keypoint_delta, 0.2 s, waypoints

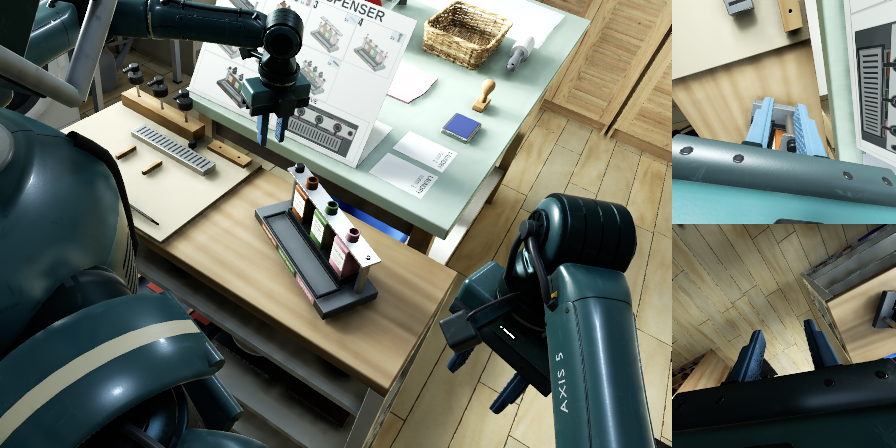R 225 460 279, 0 100 0, -66 0 75, 46. L -25 588 829, -2 100 7, 86 -2 51, 25. Base. Camera 1536, 11 69 72, 99 -16 0

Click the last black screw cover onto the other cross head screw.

R500500500 L457501527498498507493498517 B500500500
